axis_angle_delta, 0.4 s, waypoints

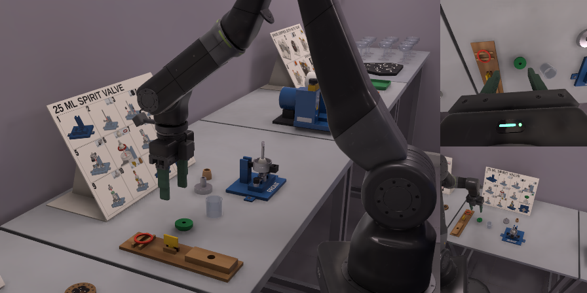R 476 -214 107, 0 0 -100, -44 -90 0, 61. Base. Camera 350 811 578, 2 -94 -34, -100 -2 0

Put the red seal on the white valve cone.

position: 5.7 6.5 -3.9; rotation: 0.65 -0.75 0.08 0.3
base: 0.0 0.0 0.0
